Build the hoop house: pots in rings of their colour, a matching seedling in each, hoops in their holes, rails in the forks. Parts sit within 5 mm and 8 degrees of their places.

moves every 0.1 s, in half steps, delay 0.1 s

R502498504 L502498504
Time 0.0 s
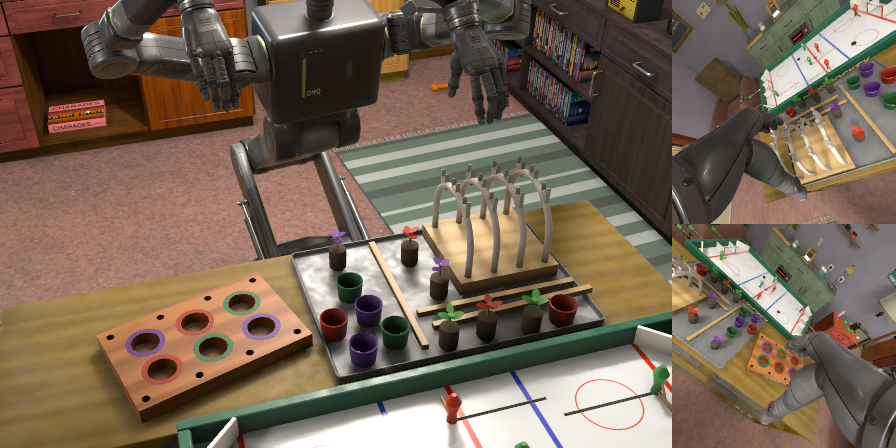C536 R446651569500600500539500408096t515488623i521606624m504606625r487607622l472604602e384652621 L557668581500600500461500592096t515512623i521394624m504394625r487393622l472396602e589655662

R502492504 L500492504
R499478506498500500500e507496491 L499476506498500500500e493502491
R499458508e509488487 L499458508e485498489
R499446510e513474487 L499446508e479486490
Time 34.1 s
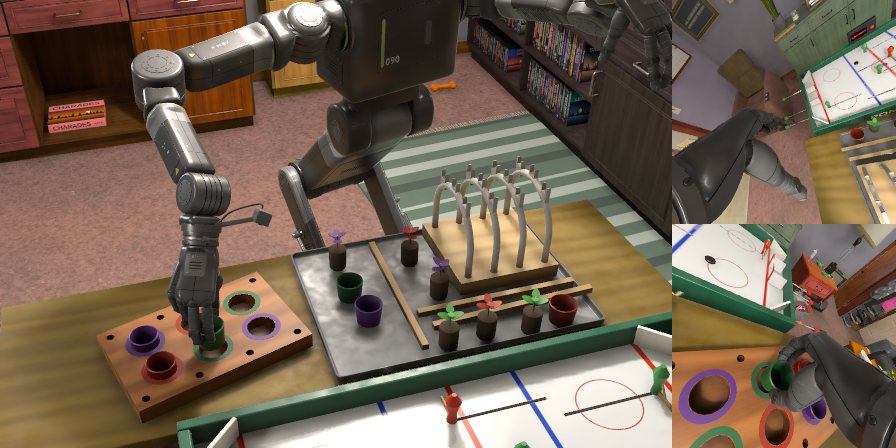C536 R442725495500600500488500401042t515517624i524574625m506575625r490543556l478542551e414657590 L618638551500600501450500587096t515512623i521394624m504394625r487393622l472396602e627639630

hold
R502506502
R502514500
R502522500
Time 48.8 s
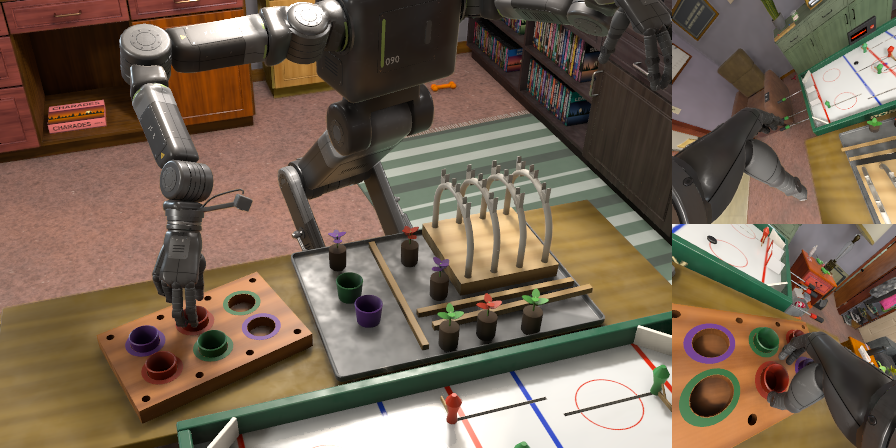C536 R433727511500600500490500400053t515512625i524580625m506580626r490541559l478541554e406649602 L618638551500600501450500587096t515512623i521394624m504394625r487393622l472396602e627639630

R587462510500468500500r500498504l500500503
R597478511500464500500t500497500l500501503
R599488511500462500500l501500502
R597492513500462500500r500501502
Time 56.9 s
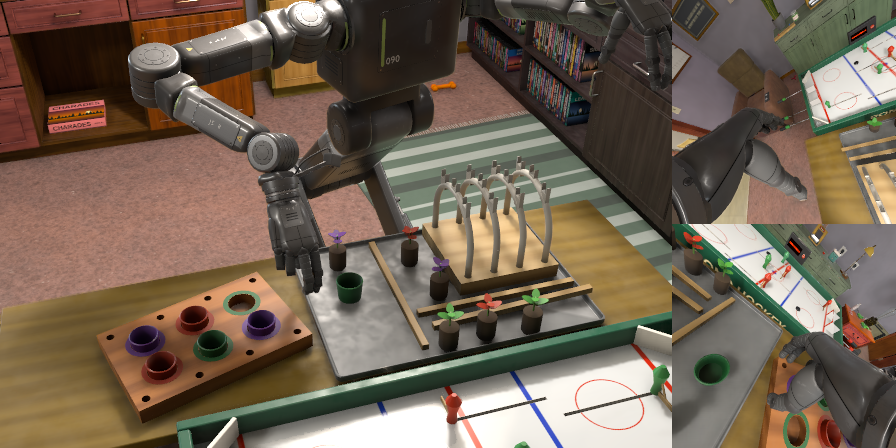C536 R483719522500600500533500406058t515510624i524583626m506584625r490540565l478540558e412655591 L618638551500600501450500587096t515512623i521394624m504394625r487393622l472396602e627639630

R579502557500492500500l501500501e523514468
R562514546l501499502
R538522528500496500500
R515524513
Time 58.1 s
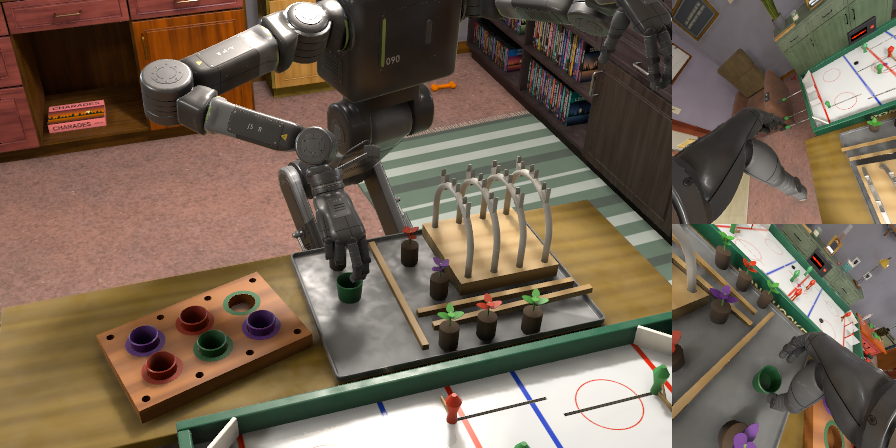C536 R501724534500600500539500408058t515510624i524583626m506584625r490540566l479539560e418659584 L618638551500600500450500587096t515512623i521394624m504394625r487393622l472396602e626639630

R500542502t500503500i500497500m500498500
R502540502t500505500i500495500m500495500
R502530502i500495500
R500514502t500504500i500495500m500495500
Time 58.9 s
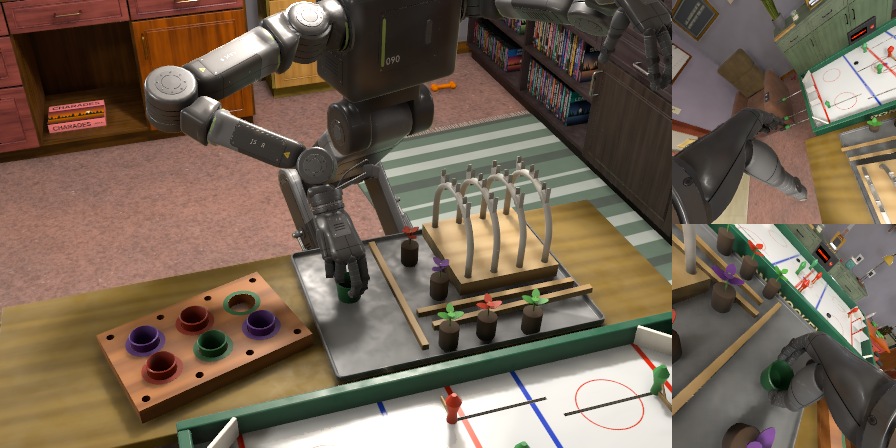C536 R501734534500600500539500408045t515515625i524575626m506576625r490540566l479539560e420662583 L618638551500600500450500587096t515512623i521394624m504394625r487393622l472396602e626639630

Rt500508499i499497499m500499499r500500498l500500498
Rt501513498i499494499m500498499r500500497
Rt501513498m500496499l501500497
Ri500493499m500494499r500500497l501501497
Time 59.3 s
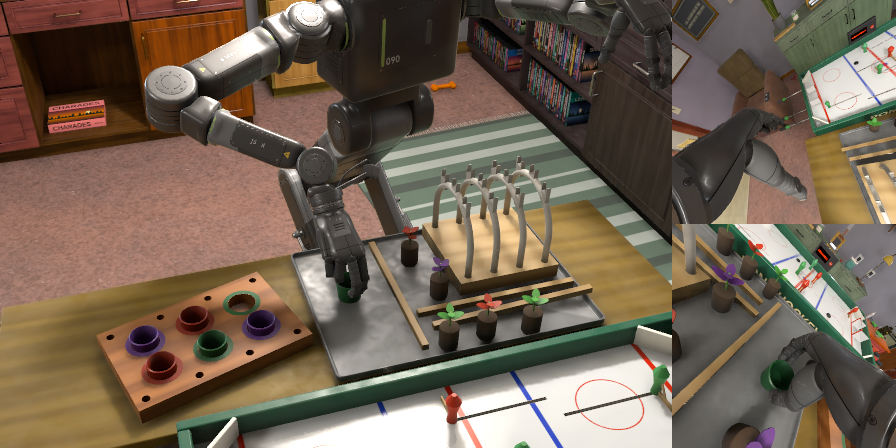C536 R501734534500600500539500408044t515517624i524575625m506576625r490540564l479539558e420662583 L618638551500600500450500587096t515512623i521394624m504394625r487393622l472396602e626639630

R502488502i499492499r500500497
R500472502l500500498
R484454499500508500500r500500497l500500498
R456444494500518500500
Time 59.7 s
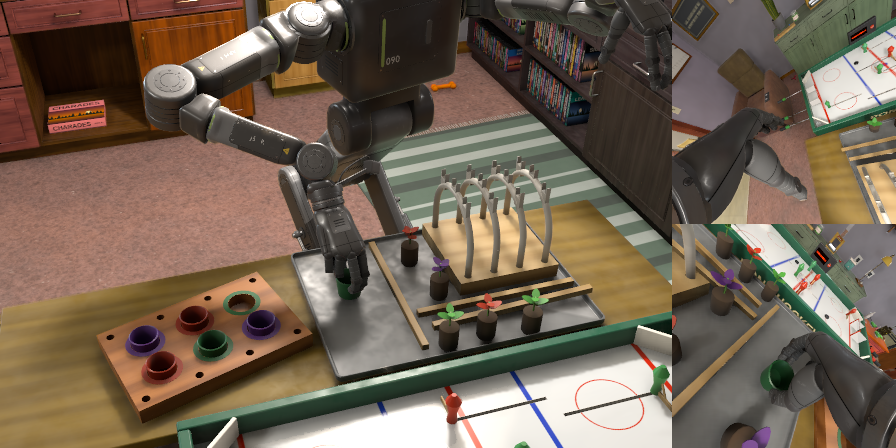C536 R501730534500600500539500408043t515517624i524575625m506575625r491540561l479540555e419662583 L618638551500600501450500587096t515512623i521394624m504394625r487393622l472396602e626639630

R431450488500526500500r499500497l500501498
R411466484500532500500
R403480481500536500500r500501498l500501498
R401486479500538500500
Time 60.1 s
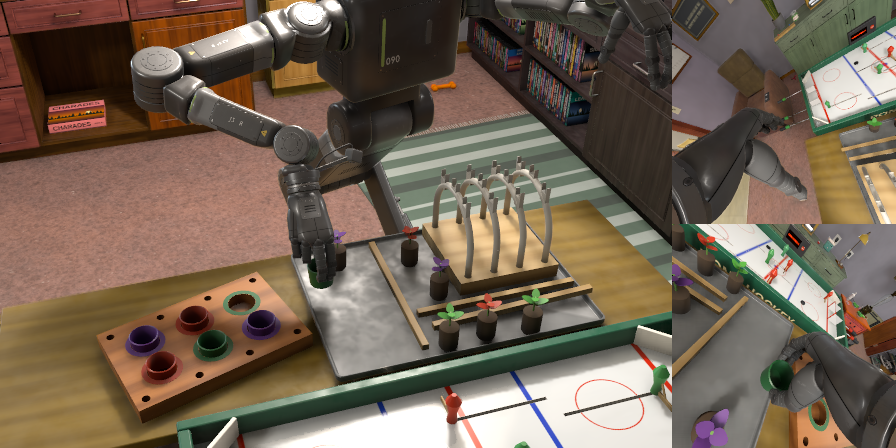C536 R485722531500600500520500402043t515517624i524575625m506575625r490540558l479540553e413656591 L618638551500600500450500587096t515512623i521394624m504394625r487393622l472396602e626639630

R401488479500538500500
R401488481500538502500r499501499l500501499
R403490481500538502500
R407498482500536500500
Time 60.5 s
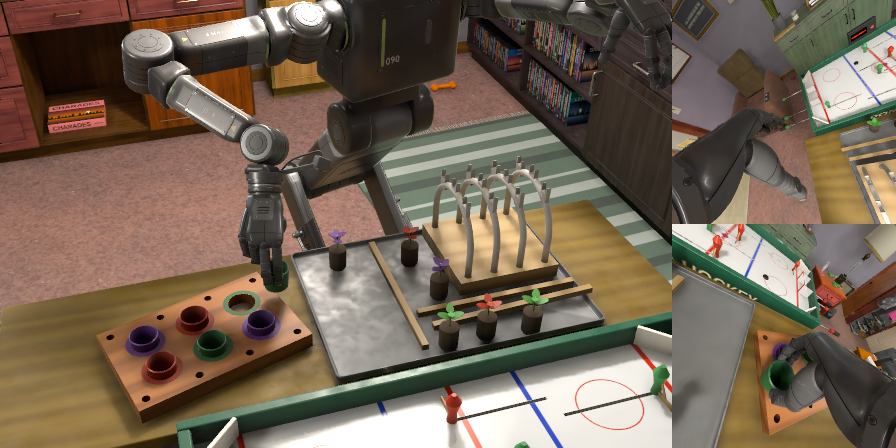C536 R465720526500600500493500400043t515517624i524575625m506575625r490541557l478541552e408650599 L618638551500600500450500587096t515512623i521394624m504394625r487393622l472396602e626639630

R427512485500528500500r500501499
R455526492500518502500
R480526498
hold
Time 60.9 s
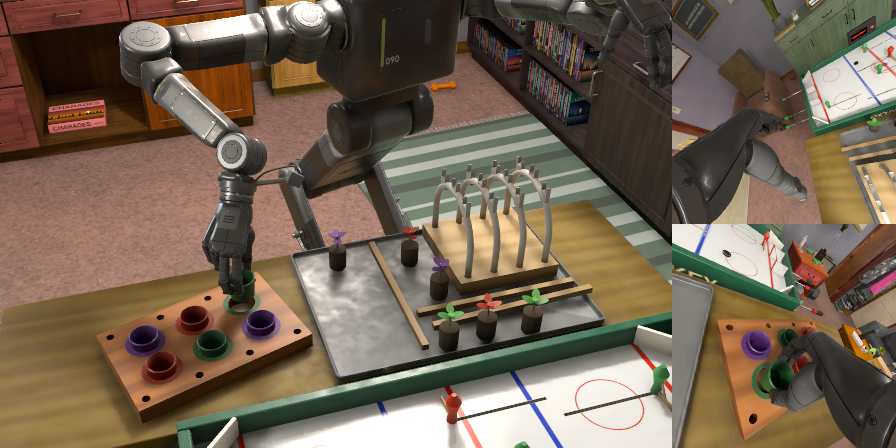C536 R452724524500600500475500403043t515517624i524575625m506575625r490542556l478542551e406648602 L618638551500600500450500587096t515512623i521394624m504394625r487393622l472396602e627639630

R500500502
hold
hold
R502506500
R502514500
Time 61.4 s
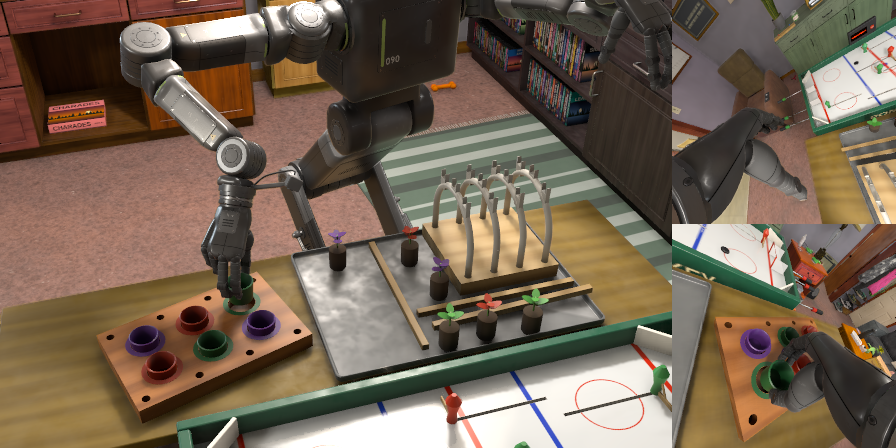C536 R451725523500600500475500403043t515517624i524575625m506575625r490542556l478542551e407648602 L618638551500600500450500587096t515512623i521394624m504394625r487393622l472396602e627639630

R502522500
R500522502498502500500
R500524502
R502522502
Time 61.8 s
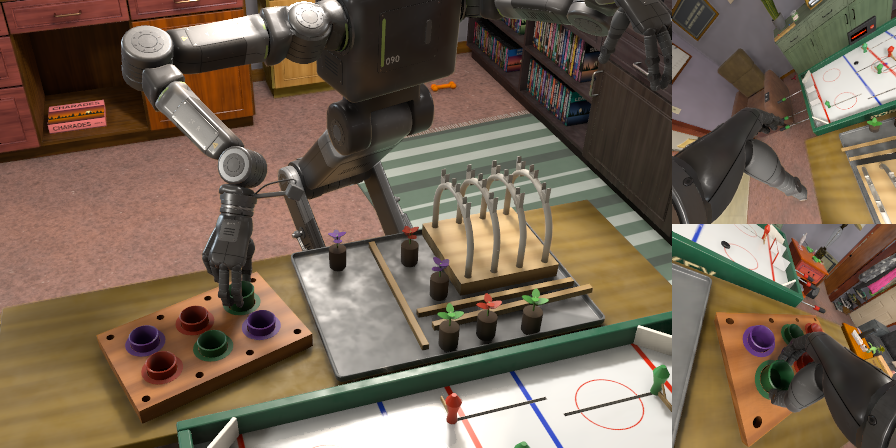C536 R451730523500600500475500403043t515517624i524575625m506575625r490542556l478542551e407649600 L618638551500600500450500587096t515512623i521394624m504394625r487393622l472396602e627639630

R502514502
hold
R500496502500500500500
hold
hold
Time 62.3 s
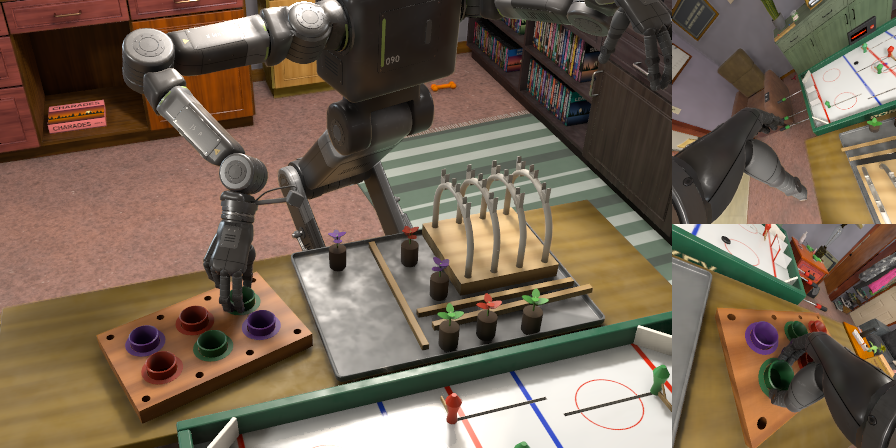C536 R451733523500600500475500403043t515517624i524575625m506575625r490542556l478542551e408650599 L618638551500600500450500587096t515512623i521394624m504394625r487393622l472396602e627639630

R500498502t500506499i500497499m500497499
Rt500499500i500499500m500499500
Ri500501500m500501500
R502498502t500499500i500502500m500502500
Rt500499500i500503500m500503500
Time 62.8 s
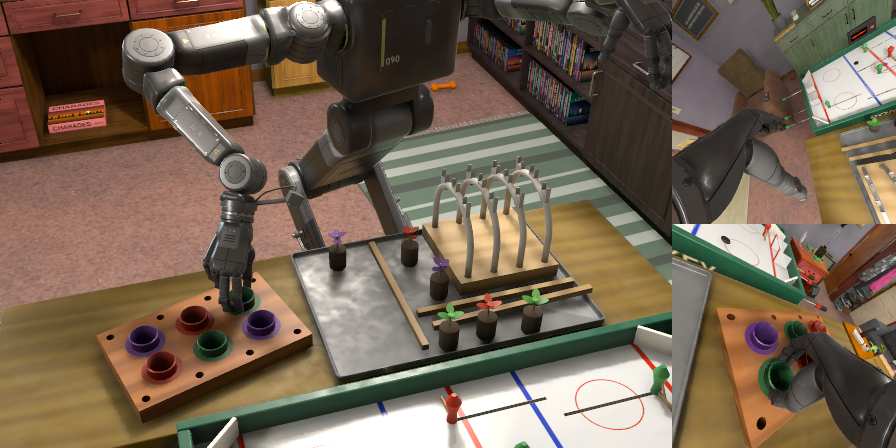C536 R451733523500600500475500403046t515515624i524575625m506575625r490542556l478542551e408650599 L618638551500600500450500587096t515512623i521394624m504394625r487393622l472396602e627639630

R502494502t500498500i500503500m500503500
R502480502t500497500m500503500
R506462501500498500500t500499500i500503500r500500503l501498502
R528448499500492500500i500502500r500499504l500499503
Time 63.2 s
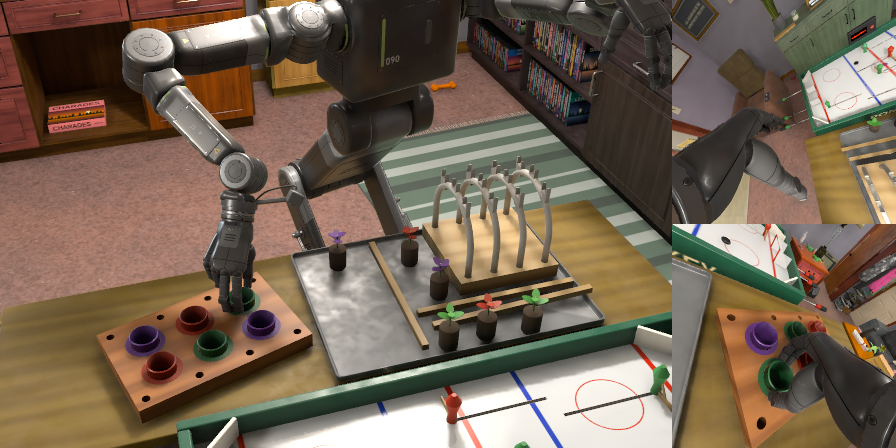C536 R451732523500600500475500403050t515513624i524578625m506579625r490542556l478542551e408650600 L618638551500600500450500587096t515512623i521394624m504394625r487393622l472396602e627639630

R559444493500484500500t500502500i500501500r500498507l501498506
R587454490500476500500i500499500
R600468487500472500500i500499500r500500504l500500503
R608478486500470500500r500500502l500500502
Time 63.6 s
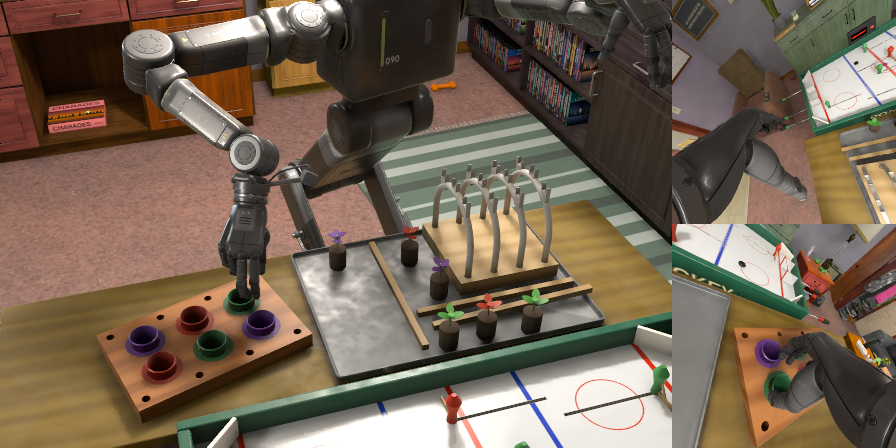C536 R462722521500600500485500401051t515514624i524580625m506580625r490540563l479540557e409651597 L618638551500600500450500587096t515512623i521394624m504394625r487393622l472396602e627639630

R610482484500470500500r500500502l500500502
R610484484500470500500e543528442
R610486486500470500500e552524440
R610484486498470500500r500500501e555520443
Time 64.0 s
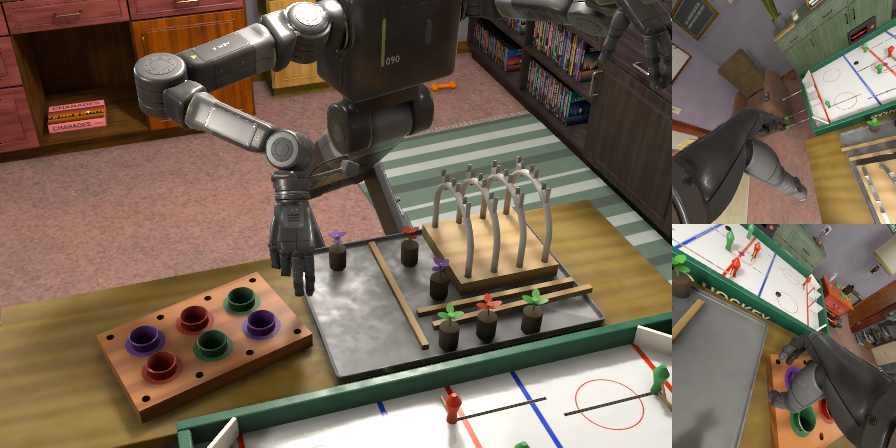C536 R484718518500600500506500400050t515514624i524579625m506580625r490540565l478540559e417658586 L618638551500600501450500587096t515512623i521394624m504394625r487393622l472396602e626639630

R608488488500472500500
R608486486500472498500
R608488486500470498500
R610486486498470500500
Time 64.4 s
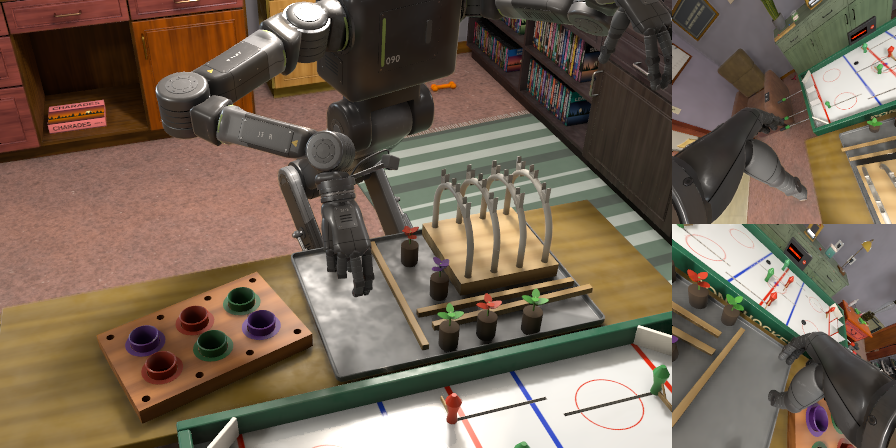C536 R506716514500600501526501404050t515514624i524579625m506580625r490540566l478540559e429662574 L618638551500600500450500587096t515512623i521394624m504394625r487393622l472396602e627639630

R610486488498470500500
R610486486498470500500
R608486486498470500500e582504461
R610486486498470500500e585500466
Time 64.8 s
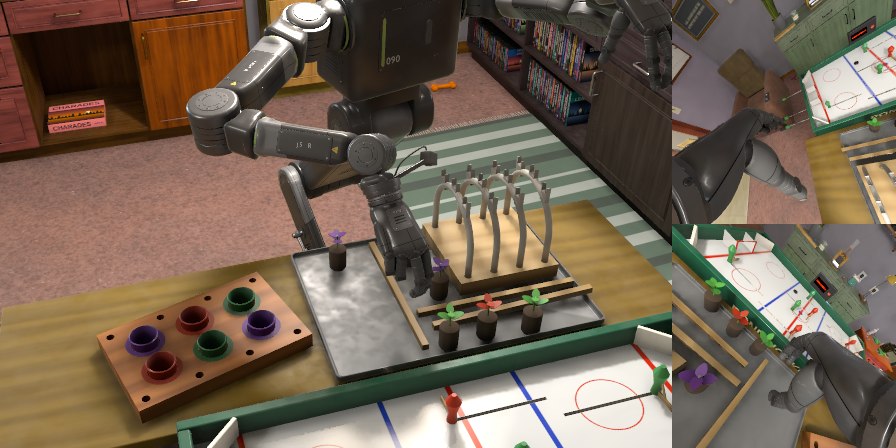C536 R529714511500600500547500412050t515514624i524579625m506580625r490540566l478540559e445666565 L618638551500600500450500587096t515512623i521394624m504394625r487393622l472396602e627639630

R608490488500470498500e589502470
R604498487500472498500e588506478
R593508488500474500500
R567518492498482500500
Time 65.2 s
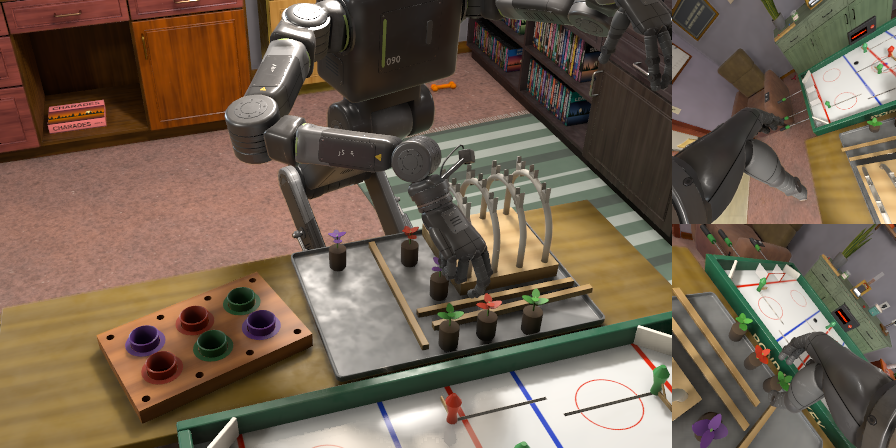C536 R551713507500600500564500423050t515514624i524579625m506580625r490540566l478540559e463666558 L618638551500600500450500587096t515512623i521394624m504394625r487393622l472396602e626639630

R540522498498490498500
R516516499
hold
hold
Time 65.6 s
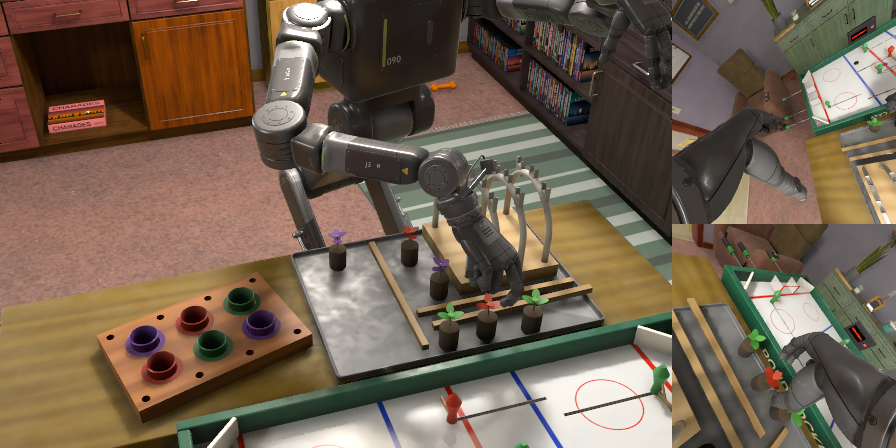C536 R561717506500600500571500430050t515514624i524579625m506580625r490540566l478540559e472668557 L618638551500600500450500587096t515512623i521394624m504394625r487393622l472396602e626639630

hold
hold
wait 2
R498498504
hold
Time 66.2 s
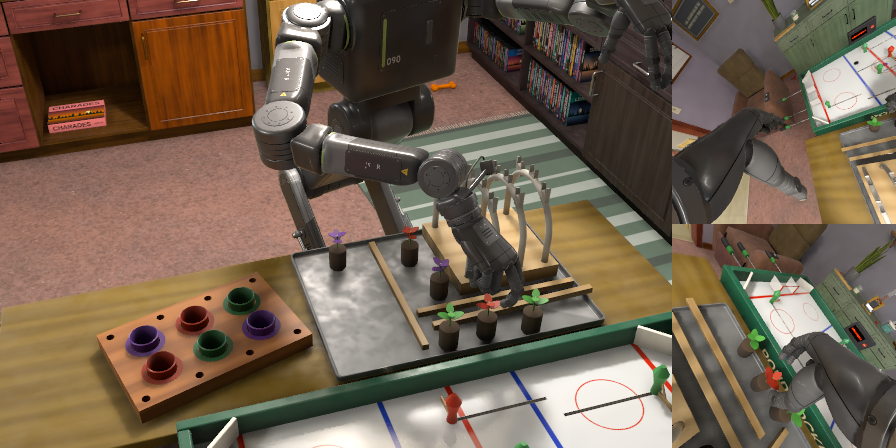C536 R561717506500600500571500429050t515514624i524579625m506580625r490540566l478540559e472668557 L618638551500600500450500587096t515512623i521394624m504394625r487393622l472396602e626639630

hold
hold
R502514504
R502534504
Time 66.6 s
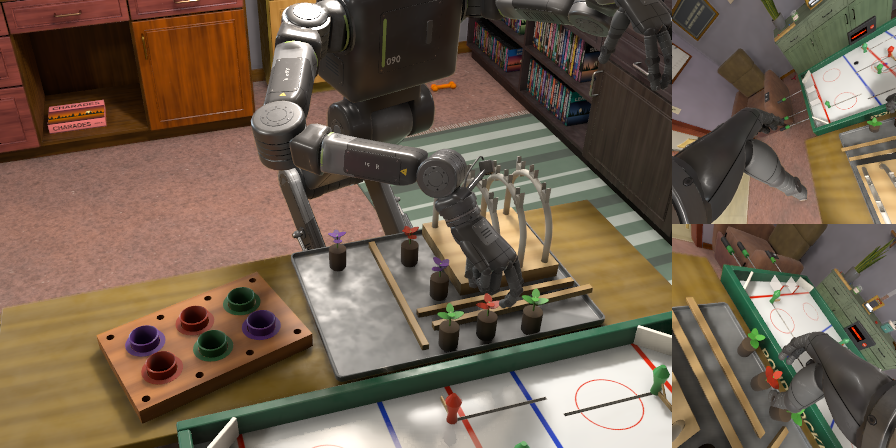C536 R560717506500600500571500429050t515514624i524579625m506580625r490540566l478540559e472669557 L618638551500600500450500587096t515512623i521394624m504394625r487393622l472396602e626639630

R502552504
R500560502t500503500i500497500m500497500
R500554502t500508500i500491500m500492500
R500540502t500512500i500488500m500488500
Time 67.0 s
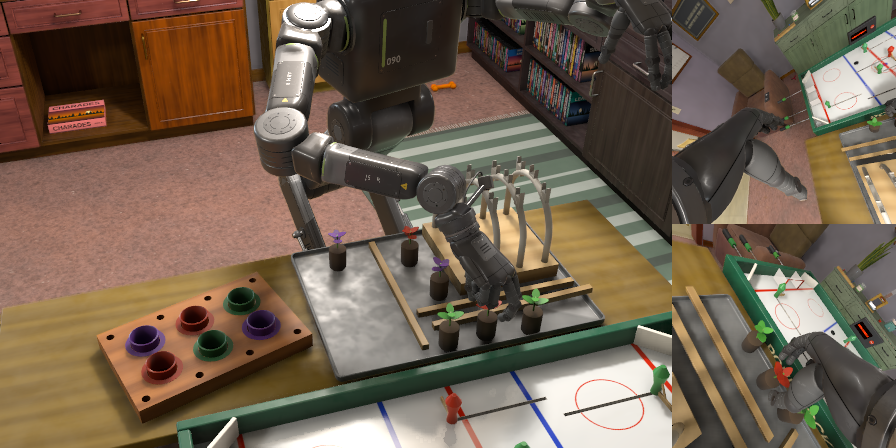C536 R561727506500600500571500429050t515515624i524579625m506580625r490540566l478540559e473673558 L618638551500600500450500587096t515512623i521394624m504394625r487393622l472396602e626639630

R502520504t500511500i500489500m500488500
Rt500505500i500494500m500495500
Rt500499500i500499500m500500499
Rt501504499i499499499m500500499r500500498l500500499
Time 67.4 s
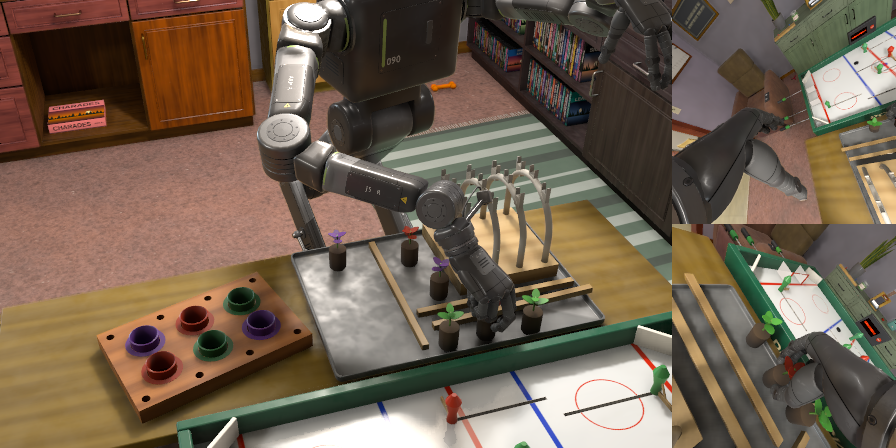C536 R561732506501600500571500429030t515523625i524568626m506568626r490540566l478540559e473676559 L618638551500600500450500587096t515512623i521394624m504394625r487393622l472396602e626639630

Rr500500497l500500498
Rt501506499i500497499m500497500
Rt500504499r500500497l501500498
Ri500496500l501500498
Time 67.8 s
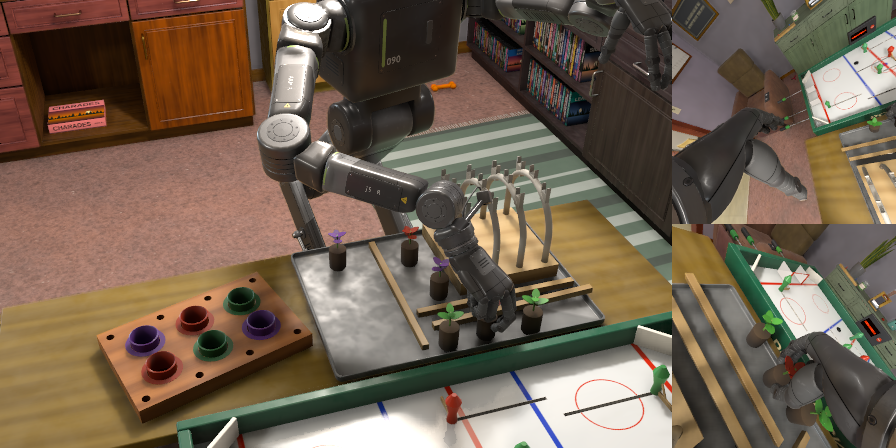C536 R561732506500600500571500429029t515524624i524568625m506569625r490540563l478540557e473676559 L618638551500600500450500587096t515512623i521394624m504394625r487393622l472396602e626639630

Rr500501498
hold
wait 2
R500494502
R500478502
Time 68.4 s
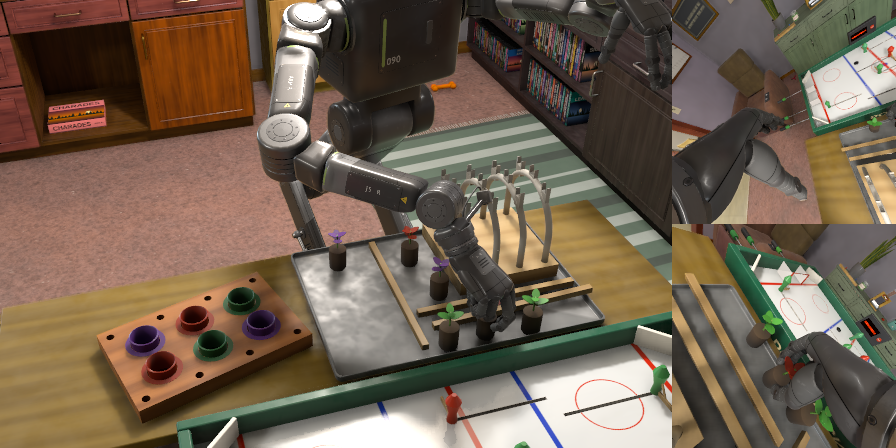C536 R561732506500600500571500429029t515523624i524567626m506568625r490541561l479540556e473676559 L618638551500600500450500587096t515512623i521394624m504394625r487393622l472396602e626639630

R498458502e497476494
R494428501
R484406501500502502500
R464396497500508500500
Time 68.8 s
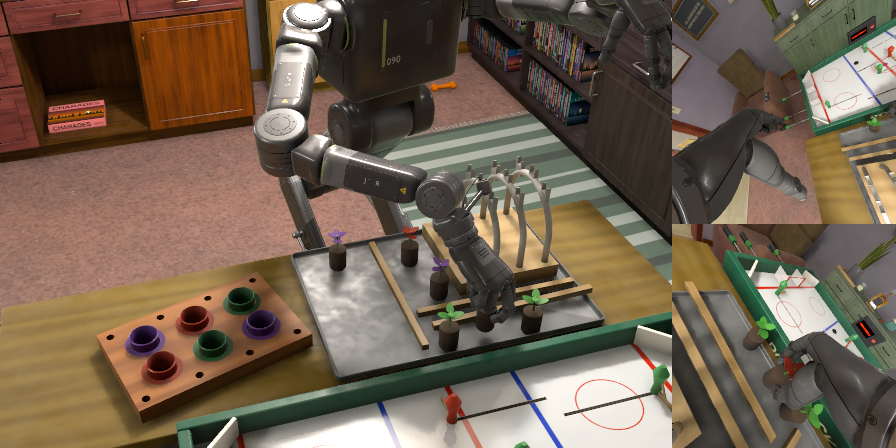C536 R560725506500600500571500429029t515523624i524567626m506568625r490541561l479540556e472672558 L618638551500600501450500587096t515512623i521394624m504394625r487393622l472396602e626639630

R442404493500514500500
R419430487500518500500
R401454485500520500500
R391478482500522500500e424482519
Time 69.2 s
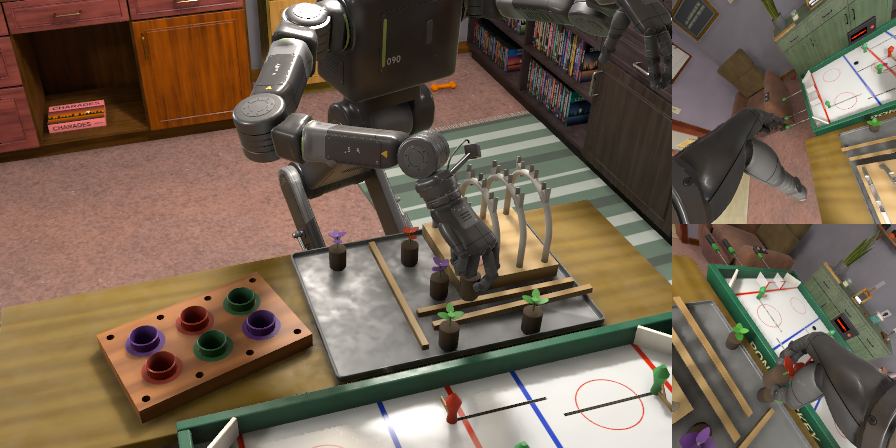C536 R549707504500600499565499424029t515523624i524567626m506568625r490541561l479540556e462664558 L618638551500600500450500587096t515512623i521394624m504394625r487393622l472396602e626639630

R387496482502524500500
R387504482502526502500
R387506484500526502500
R389506484500524500500
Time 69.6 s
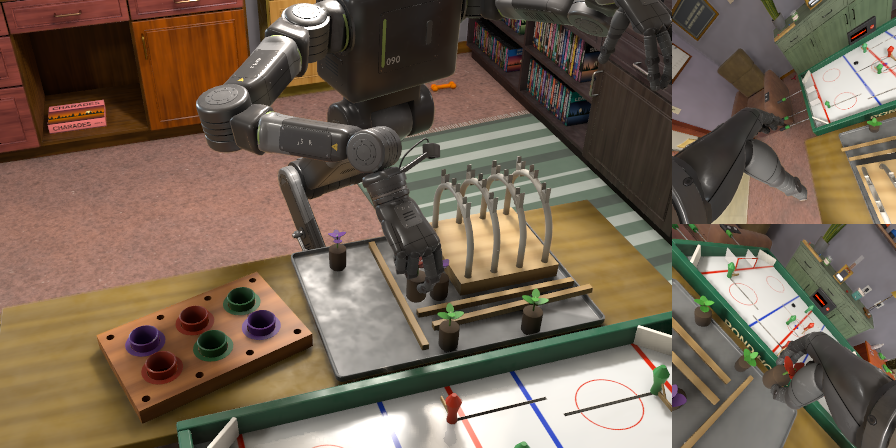C536 R526705500500600500551500414029t515524624i524567626m506568625r490541561l479540556e446662563 L618638551500600501450500587096t515512623i521394624m504394625r487393622l472396602e626639630

R387506484500524500500
R387506484500524500500
R387504482500526502500
R387504482500524502500
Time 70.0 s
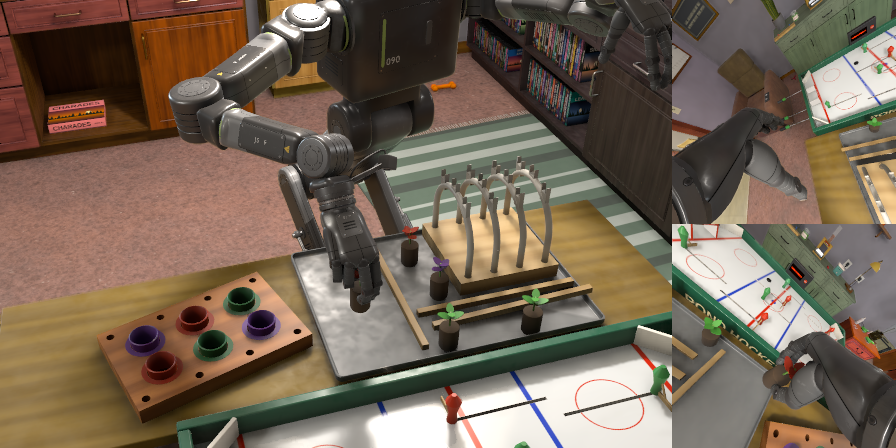C536 R502707496500600500535500406029t515524624i524567626m506568625r490541561l479540556e433661571 L618638551500600500450500587096t515512623i521394624m504394625r487393622l472396602e627639630

R385504482500524500500e457486534
R385506484500526500500e461484533
R387506482500526500500
R389506484500524500500
